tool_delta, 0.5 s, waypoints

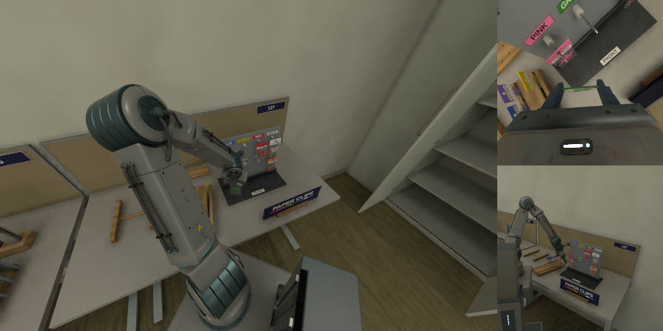R -59 605 538, 0 91 42, 97 9 -21, 64. Base. Head -69 43. Camera 787, 0 68 73, 100 0 0

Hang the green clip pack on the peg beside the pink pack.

R563556560527517436498 B500500500 E501500
